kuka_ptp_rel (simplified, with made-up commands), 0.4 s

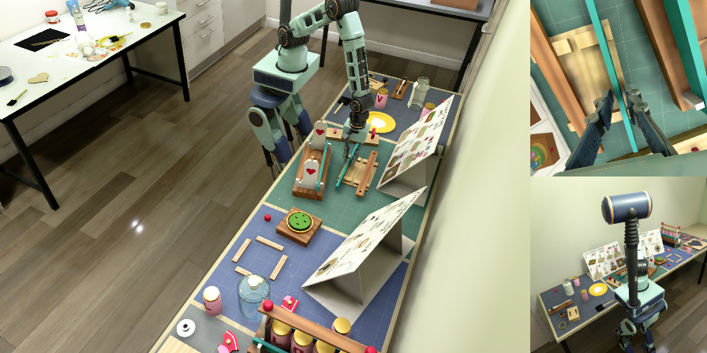R joints 32 47 3 109 -6 24 -118, 428 -224 42, 0 0 -100, -100 -5 0, 22. Torso joints 385. Base. Camera 707 -1482 1141, -34 63 -70, 87 49 1

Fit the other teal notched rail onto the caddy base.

GRIP(0.1)
